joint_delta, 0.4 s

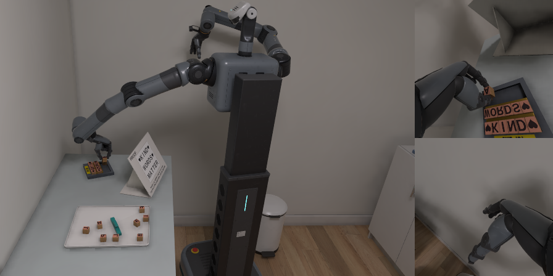R joints 103 38 -63 93 -107 95 -106, 497 85 551, 0 0 -100, 100 0 0, 96, tips 17 -13 122, 29 106 123, 6 107 125, -18 107 121. L joints 0 73 -56 37 -19 73 37, 274 618 64, 0 -1 -100, -42 91 -1, 7, tips 17 -29 123, 25 -62 125, 6 -45 63, -14 -42 56. Torso joints 845. Base. Camera -1386 692 959, 85 -32 -42, -32 -94 8

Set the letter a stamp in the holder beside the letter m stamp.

R500501500501500500500500 L576389443299501598448493t501490498i499511497m500500500r500501500 B500500500
